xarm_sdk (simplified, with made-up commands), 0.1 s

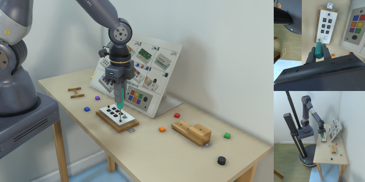R 260 -283 926, 0 1 -100, 100 2 0, 24. Camera -389 -670 1308, 81 40 -43, 45 -89 1
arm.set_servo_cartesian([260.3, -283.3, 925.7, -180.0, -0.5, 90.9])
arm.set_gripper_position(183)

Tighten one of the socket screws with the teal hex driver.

arm.set_servo_cartesian([260.0, -282.8, 924.4, -179.9, -0.5, 74.9])
arm.set_gripper_position(3)
